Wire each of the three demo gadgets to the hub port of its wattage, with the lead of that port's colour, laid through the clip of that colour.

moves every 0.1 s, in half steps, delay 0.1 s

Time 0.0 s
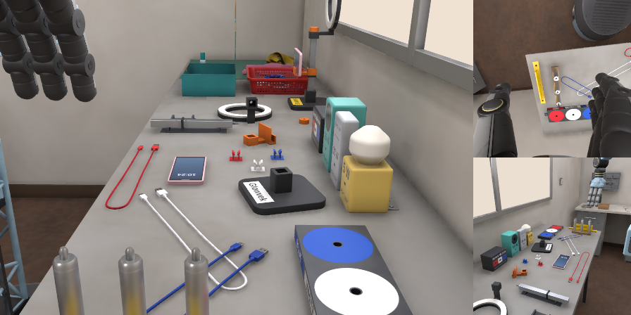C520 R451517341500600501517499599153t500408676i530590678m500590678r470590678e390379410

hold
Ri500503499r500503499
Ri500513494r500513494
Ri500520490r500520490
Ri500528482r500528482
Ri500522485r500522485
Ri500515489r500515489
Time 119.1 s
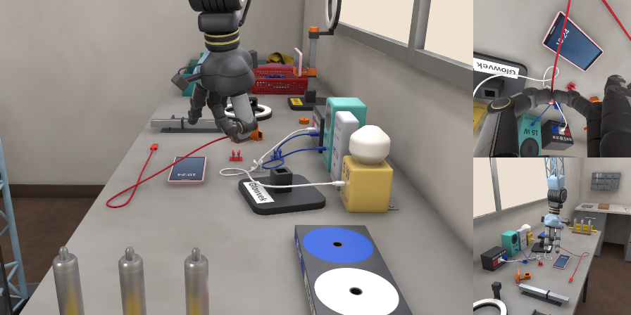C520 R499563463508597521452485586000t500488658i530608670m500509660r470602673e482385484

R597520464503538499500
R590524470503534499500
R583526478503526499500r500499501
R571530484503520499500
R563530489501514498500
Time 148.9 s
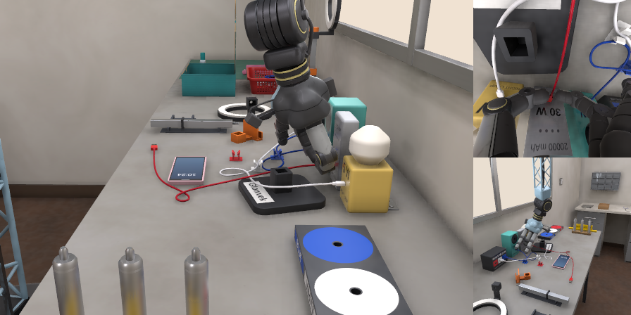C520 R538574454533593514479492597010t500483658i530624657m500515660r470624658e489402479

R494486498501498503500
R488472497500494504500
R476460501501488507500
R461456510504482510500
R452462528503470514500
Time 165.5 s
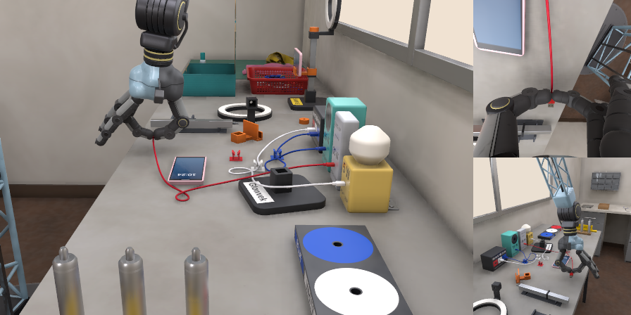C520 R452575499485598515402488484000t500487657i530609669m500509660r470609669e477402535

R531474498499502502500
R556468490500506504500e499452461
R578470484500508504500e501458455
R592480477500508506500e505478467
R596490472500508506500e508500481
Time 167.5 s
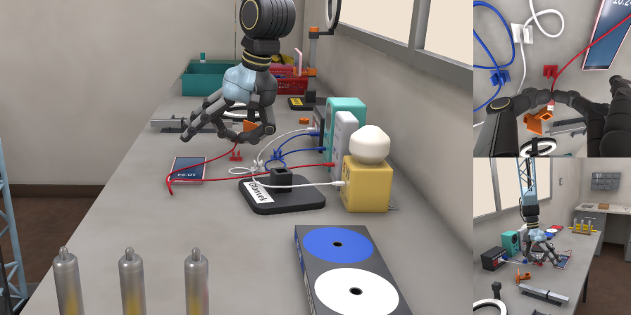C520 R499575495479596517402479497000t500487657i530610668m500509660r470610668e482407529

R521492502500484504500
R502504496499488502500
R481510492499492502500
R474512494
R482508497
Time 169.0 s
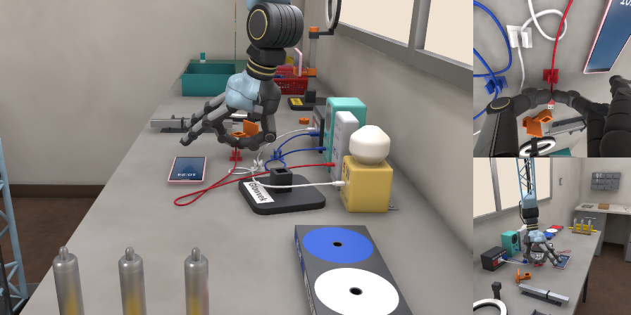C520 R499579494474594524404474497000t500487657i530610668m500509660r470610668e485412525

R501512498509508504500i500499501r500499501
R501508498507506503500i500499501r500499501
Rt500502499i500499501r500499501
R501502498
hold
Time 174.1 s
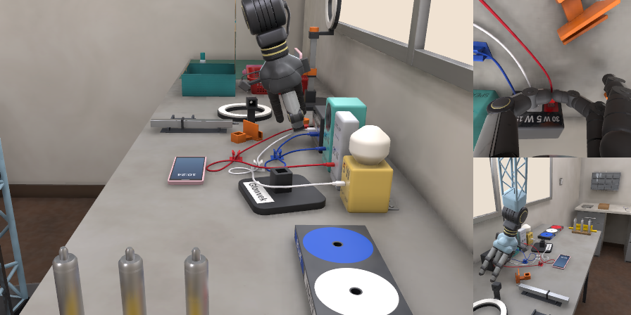C520 R536574519531595506496495600000t500488658i530601674m500509661r470601674e469408552

hold
hold
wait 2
Rt500502499i500500499
R503500499i500503498m500496498r500503498
R504500500i500506496r500506496
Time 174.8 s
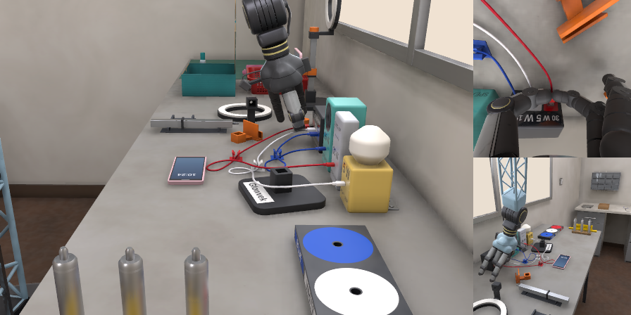C520 R536574519531595506496495600000t500488658i530601674m500509661r470601674e470408552

R506500502i500507496r500507496
R506500502i500506496r500506496
R508500501i500504498
R510500502i500501500m500495497r500501500
Ri500498501r500498501
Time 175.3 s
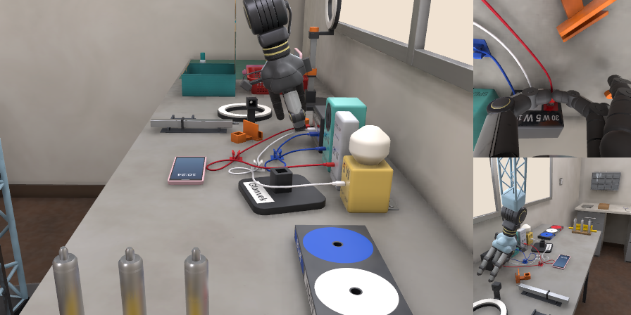C520 R536574519531595506496495600000t500488658i530608669m500509661r470608669e470408551

Rt500503499i500495503m500494497r500495503
Ri500495503
Ri500495503r500495503
Ri500496502
R510500502
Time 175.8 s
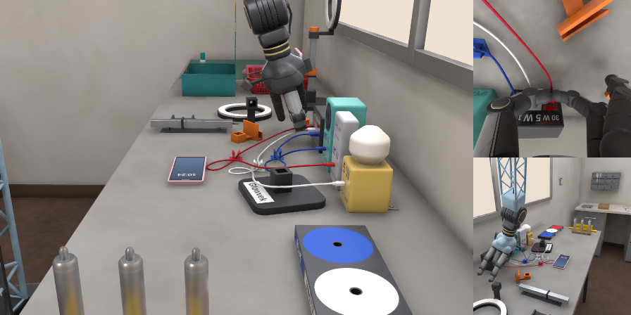C520 R537574519531595506496495600000t500488658i530604672m500509661r470604672e470408551

R512500503
R514500502500498500500
R516498502
R519498501i500499501r500499500
R521500502
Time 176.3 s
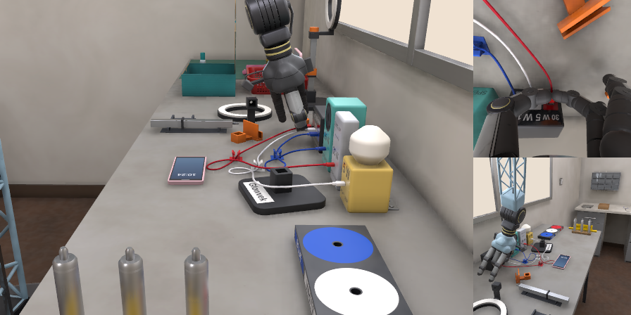C520 R537574519531595506496495600000t500487658i530601673m500509661r470601673e471408550

R523500503
R526500504500496500500
Re507506492
hold
R519504506
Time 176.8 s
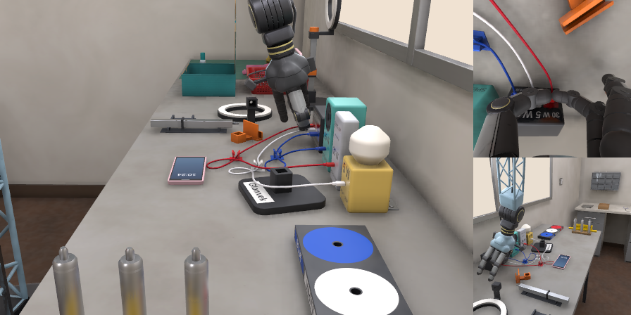C520 R539574519531595506494496600000t500488657i530600674m500509661r470600673e471407549

hold
R520504504503498499500
hold
hold
R512502503t500504499m500493496
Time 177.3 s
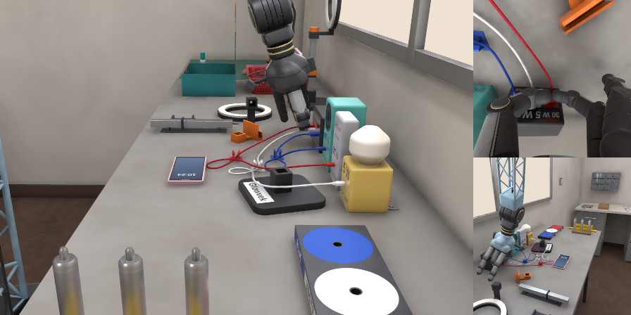C520 R539574519531595506495495600000t500487657i530600674m500509660r470600673e471408550

R506502502m500494497r500499501
R502502501t500501499m500498499r500499500
R497500501t500499500m500501500r500500499
R496500500r500501500
Rt500499500m500502500r500501500
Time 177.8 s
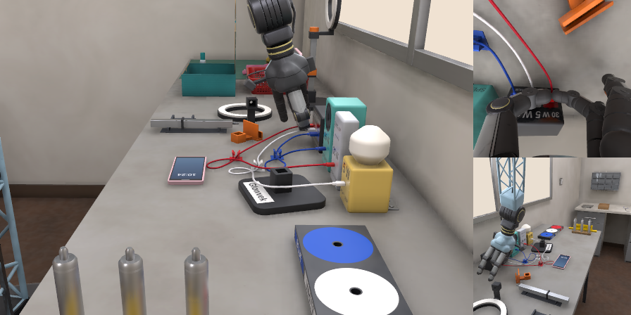C520 R538574519531595507494495600000t500487657i530600674m500509660r470599674e471408550

R496500498t500498500m500502500
R496500498t500496500m500504500
Ri500508495m500505500r500508496
R498500499t500498500i500516490r500515491
Ri500516490r500516490
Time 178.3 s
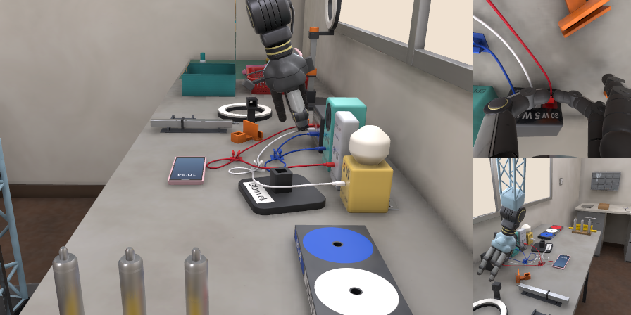C520 R538574519531595507494495600007t500484657i530601673m500513660r470602673e470408550

Ri500515489r500514490
R498498499t500499501i500510492m500501500r500510492
R496484498t500495501i500507494m500504500r500507494
R492468499499502502500t500492501i500504496m500508500
R478454500500502504500t500489501m500510500
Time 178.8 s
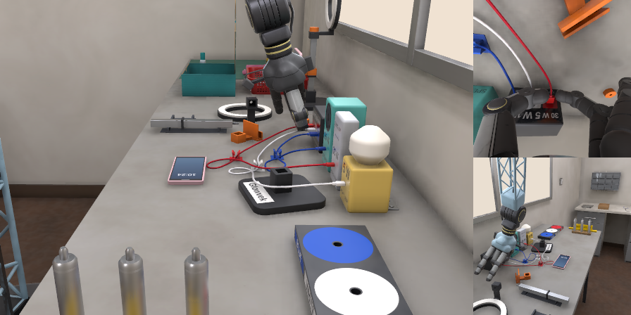C520 R537573519531595507494495600012t500482658i530622659m500516660r470622659e470407550

R462448497500502504500t500487501i500502499m500512499
R452450485500502506500r500501499e479442494
R445456471500502506500m500505500
R440464445499504508500t500497499
R434472423501504509500t500499499
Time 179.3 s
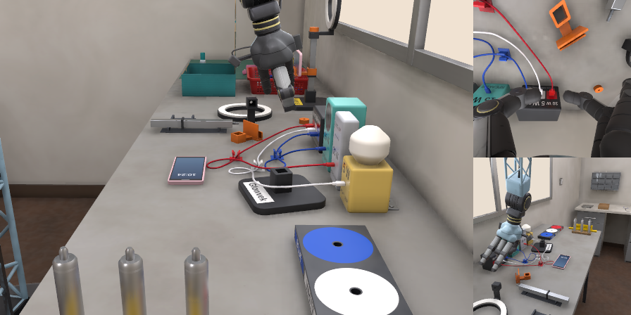C520 R527560516527596506496495600039t500468659i530625657m500530660r470624657e465392548

R433478410501504509500
R435482406501504509500e513482464
R436484407501502509500
R439486410499502508500
R452488428500502506500
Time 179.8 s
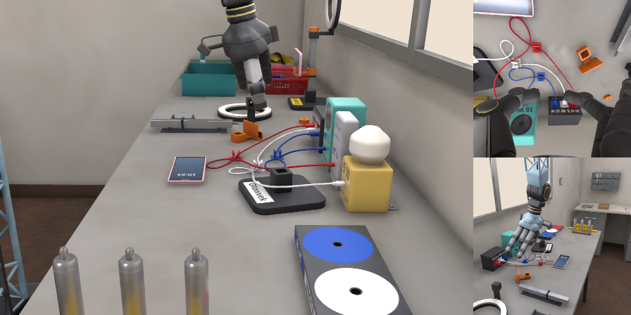C520 R510554494521598506499494600040t500467658i530625657m500530660r470624657e467385539

R465490449500502506500
R481494473498502504500
hold
hold
hold
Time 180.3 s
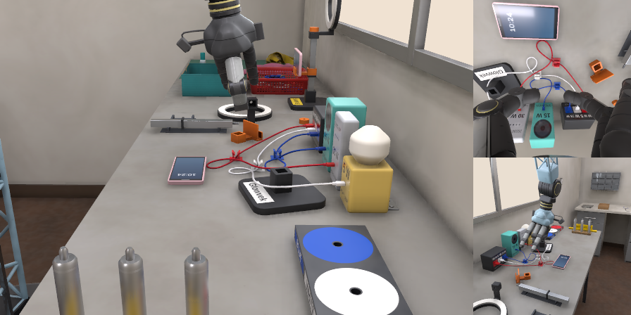C520 R502552482518598505501494600040t500467658i530625657m500530660r470624657e470383533

hold
hold
hold
hold
hold
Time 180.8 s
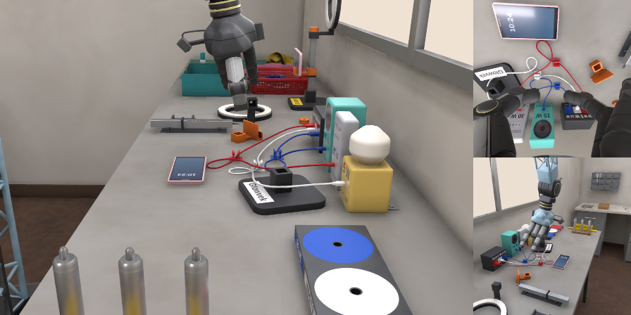C520 R502552483517598505501495600040t500467658i530625657m500530660r470624657e469383533

hold
hold
hold
hold
hold
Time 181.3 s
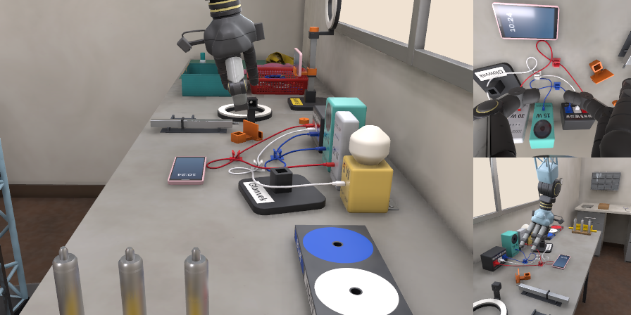C520 R502552483517598505501495600040t500467658i530625657m500530660r470624657e469383533

done
